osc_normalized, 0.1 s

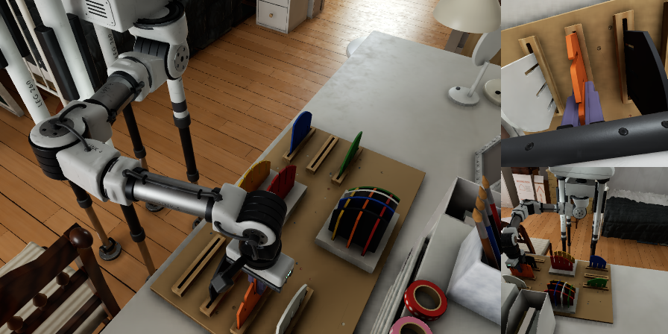R 682 -300 93, 0 0 -100, -100 5 0, 4. Base. Camera 828 -584 773, -34 59 -73, 86 51 1

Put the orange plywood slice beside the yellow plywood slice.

[0.000, 0.000, 0.031, 0.000, 0.000, 0.000, 1.00, 0.000, 0.000, 0.000]
